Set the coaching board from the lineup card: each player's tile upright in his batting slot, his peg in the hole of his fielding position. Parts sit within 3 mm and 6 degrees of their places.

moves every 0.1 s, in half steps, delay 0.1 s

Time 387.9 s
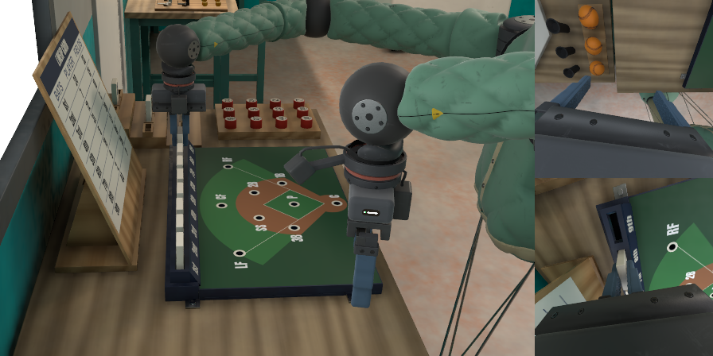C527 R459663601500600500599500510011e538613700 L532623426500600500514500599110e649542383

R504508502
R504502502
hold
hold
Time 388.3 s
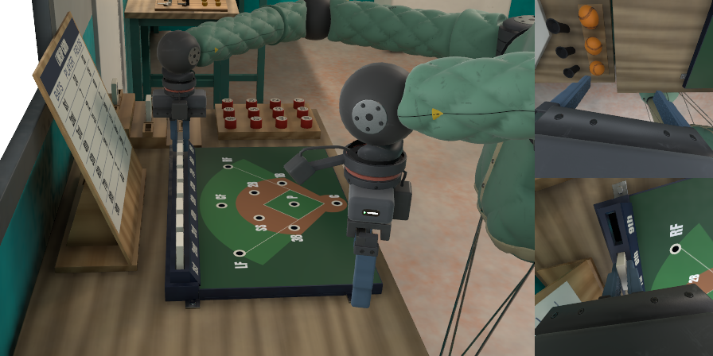C527 R459665601500600500599500510011e538614700 L532623426500600500514500599110e649542383

R502498500500500500520
hold
hold
hold
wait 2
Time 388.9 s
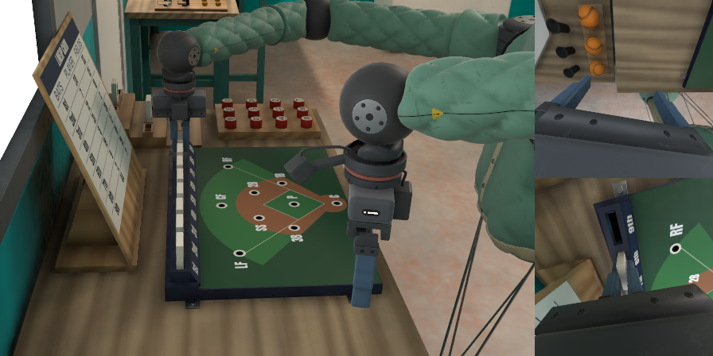C527 R459665601500600500599500510011e538614700 L532623426500600500514500599110e649542383

hold
R502496502
hold
R502494502
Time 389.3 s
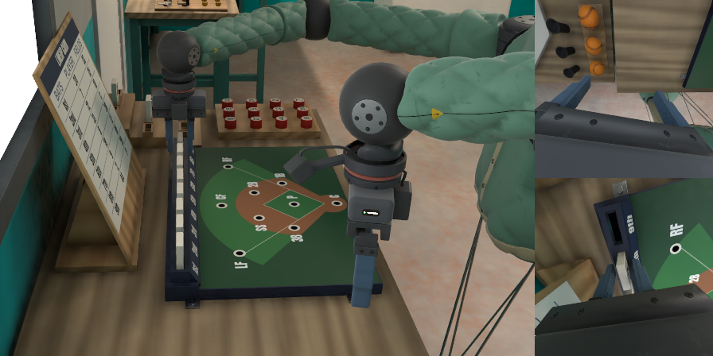C527 R459665601500600500599500510031e538614700 L532623426500600500514500599110e649542383

R502484502
R502466502
R504448506
R503434516
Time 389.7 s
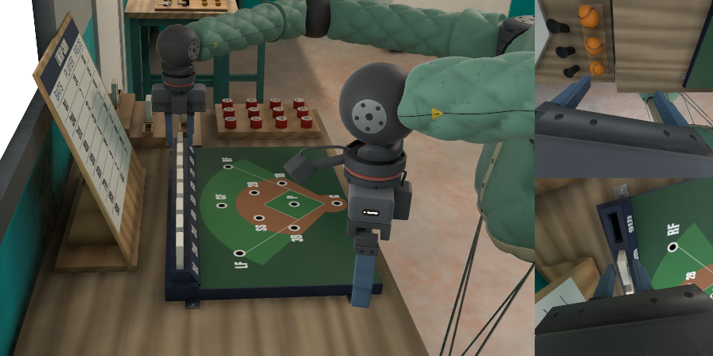C527 R459659601500600500599500510031e538611700 L532623426500600500514500599110e649542383

R499436540
R495452568
R495472592
R495492602e537498545
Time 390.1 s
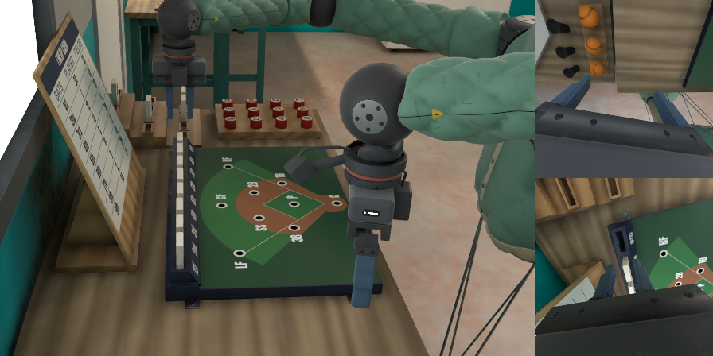C527 R458649615500600500599500510031e544606708 L532623426500600500514500599110e649542383

R492504608e539500545
R492508612e541504545
R494510610e541508541
R494506612
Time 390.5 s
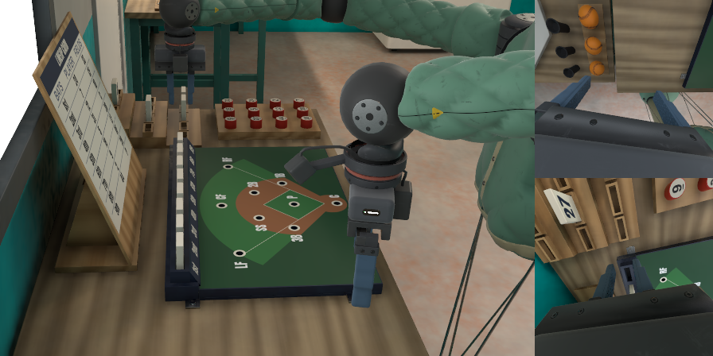C527 R456651639500600500599500510031e554607719 L532623426500600500514500599110e649542383

R494506612
R494508610
R492508612
R492508610
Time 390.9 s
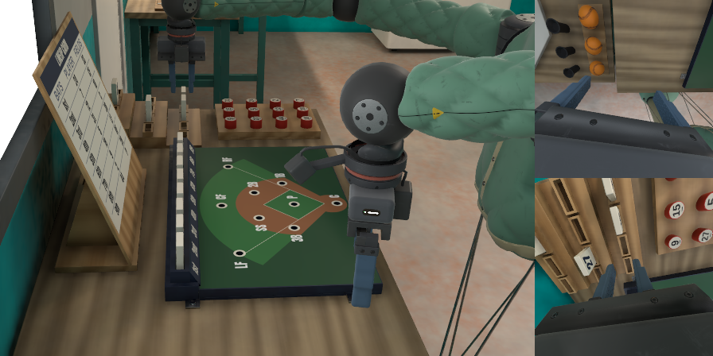C527 R454653663500600500599500510031e564608727 L532623426500600500514500599110e649542383

R492510606
R495512592
R496514578
R497514562e510502507
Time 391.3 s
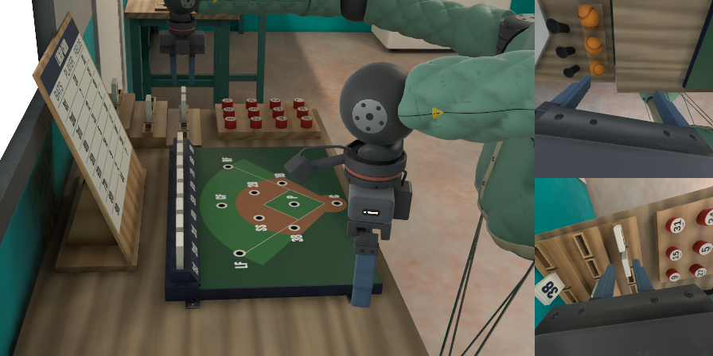C527 R453656683500600500599500510031e570609731 L532623426500600500514500599110e649542383

R499514542
R500512522
R502510506
hold
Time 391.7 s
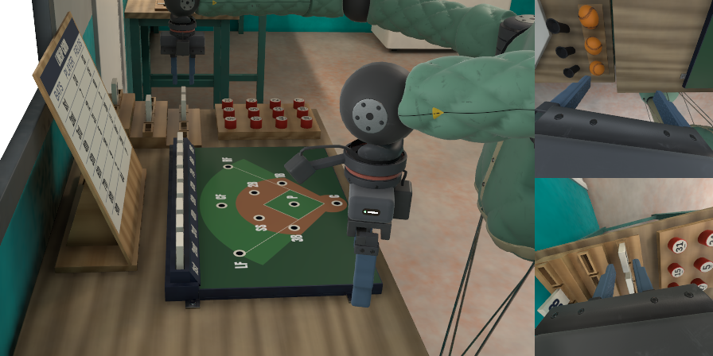C527 R452659689500600500599500510031e572610733 L532623426500600500514500599110e649542383

hold
hold
hold
R502516500
R502536500
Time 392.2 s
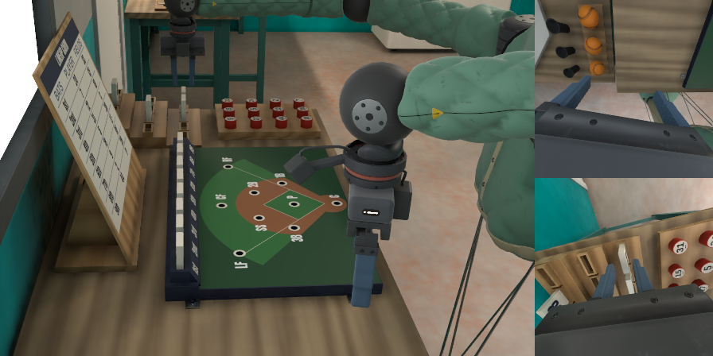C527 R452661689500600500599500510031e572610732 L532623426500600500514500599110e649542383

R500542500
R500538500
R502528500
R504516502
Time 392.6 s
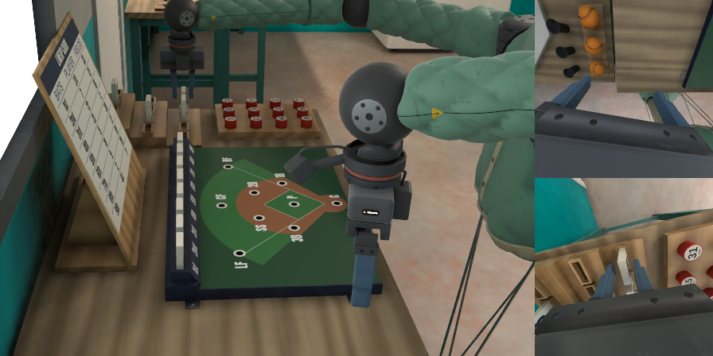C527 R452670689500600500599500510031e571614732 L532623426500600500514500599110e649542383

hold
hold
R502498500500500500469
hold
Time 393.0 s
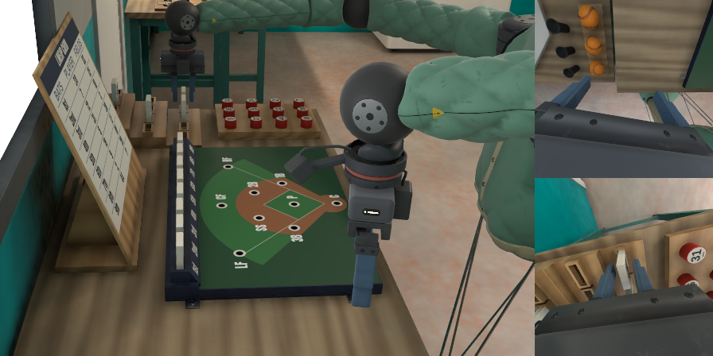C527 R452671689500600500599500510031e572614732 L532623426500600500514500599110e649542383

hold
hold
hold
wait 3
R502480502
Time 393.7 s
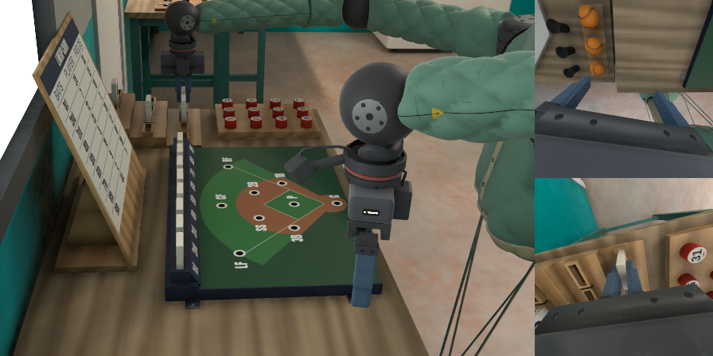C527 R452671689500600500599500510011e572614732 L532623426500600500514500599110e649542383

R502458502
R502432500
R502416498
R503418486
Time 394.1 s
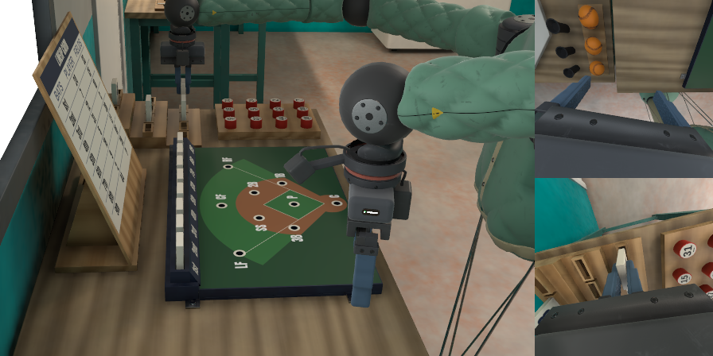C527 R452660689500600500599500510011e571610732 L532623426500600500514500599110e649542383

R504430468e479474486
R506452442e475482482
R508468420e472486478
R509488406
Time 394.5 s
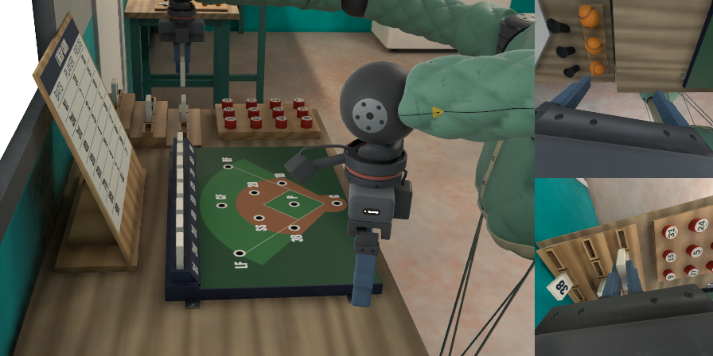C527 R453647679500600500599500510011e568605730 L532623426500600500514500599110e649542383

R509496398
R512502397
R511506399498500500500
R512506397
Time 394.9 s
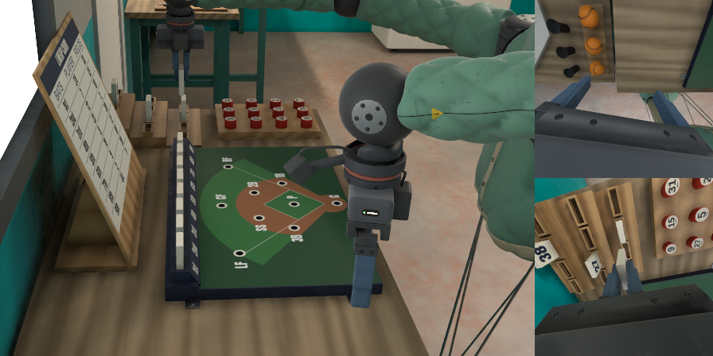C527 R455647657500600500599500510011e560605724 L532623426500600500514500599110e649542383

R511504399
R511506399
R509506402e453504454
R508508412e457502457
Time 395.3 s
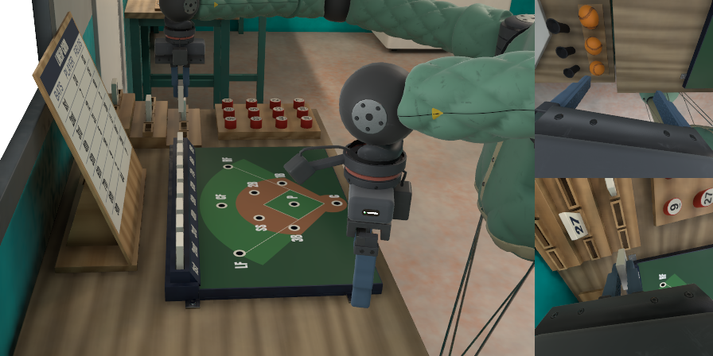C527 R457649634500600500599500510011e551606715 L532623426500600500514500599110e649542383

R510508424
R508510440
R505510458
R504512476
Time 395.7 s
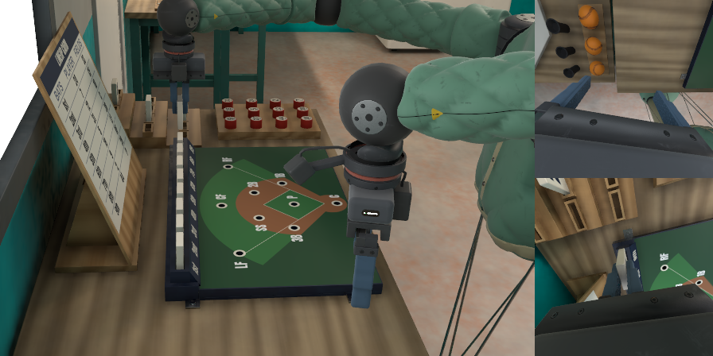C527 R458652618500600500599500510011e545607709 L532623426500600500514500599110e649542383

R505512492
R504510498
R502508500
R502504502
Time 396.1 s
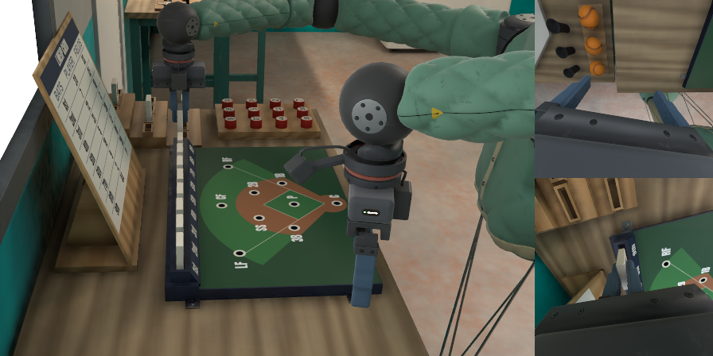C527 R458655615500600500599500510011e544609708 L532623426500600500514500599110e649542383

R502500502
hold
hold
R502508502
R502518504
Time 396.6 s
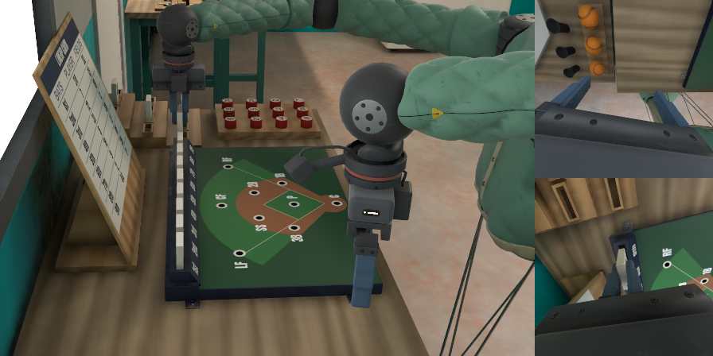C527 R458656615500600500599500510011e544609708 L532623426500600500514500599110e649542383

R502524504
R502526502
R502524502
R504520502
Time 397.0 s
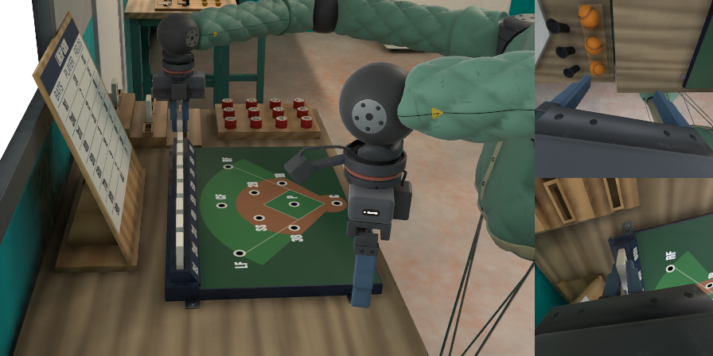C527 R458662616500600500599500510011e544612708 L532623426500600500514500599110e649542383

R504516502
R502510502
hold
hold
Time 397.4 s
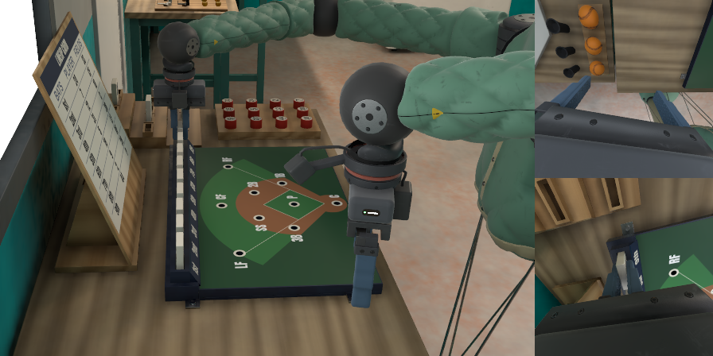C527 R458665616500600500599500510011e545614708 L532623426500600500514500599110e649542383

R502498502500500500520
hold
hold
R502496500
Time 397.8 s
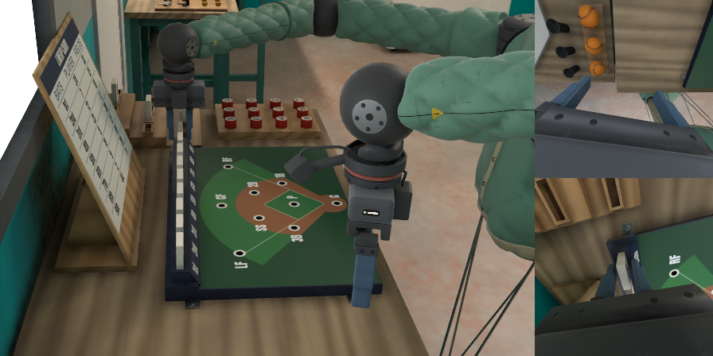C527 R458665616500600500599500510031e545614708 L532623426500600500514500599110e649542383

hold
R502494500
R502492502500500500515
R502484502
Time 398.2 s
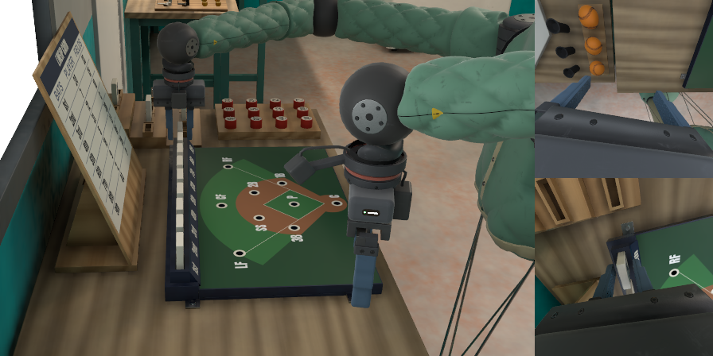C527 R458665616500600500599500510031e544613708 L532623426500600500514500599110e649542383

R502474502
R504458500
R504448500
R502448502
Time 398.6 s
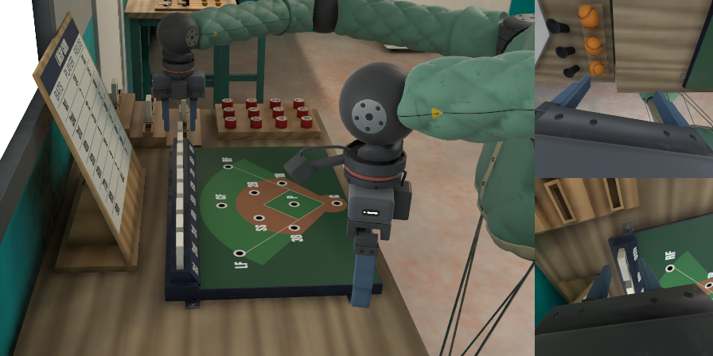C527 R458657616500600500599500510046e544610708 L532623426500600500514500599110e649542383

R504456506500498502500
R514470523500492500500
R525480544500484500500e524490528
R531490564500474500500
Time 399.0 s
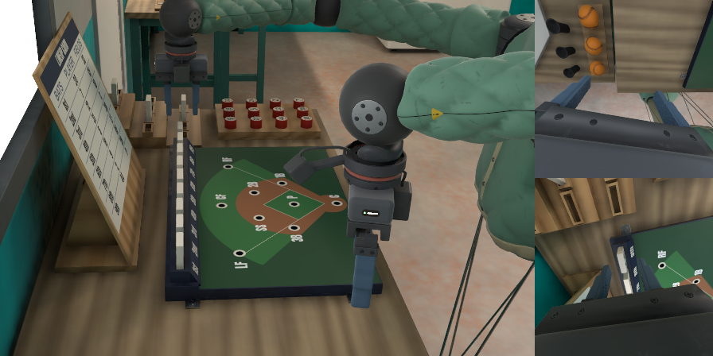C527 R460650621500600500599500516046e548607712 L532623426500600500514500599110e649542383

R539498573500466500500
R540508577500464500500
R539510573500464500500
R539512573500462500500
